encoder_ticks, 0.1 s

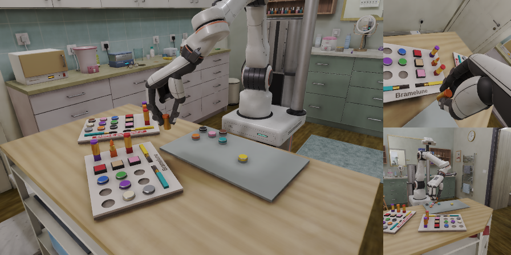R joints -12 11 100 -62 79 69, 623 -8 134, -2 0 -100, 42 -91 -1, 9, tips 21 53 175, 33 85 177, 8 82 177, -14 61 80, -31 60 72. Torso joints 423. Base. Camera 1120 524 421, -69 -60 -40, -65 76 -3
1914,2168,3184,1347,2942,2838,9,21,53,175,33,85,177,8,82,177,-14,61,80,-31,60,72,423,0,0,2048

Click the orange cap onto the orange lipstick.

1956,2228,3111,1338,2949,2832,0,25,83,162,31,68,171,8,67,170,-15,61,79,-31,60,72,423,0,0,2048
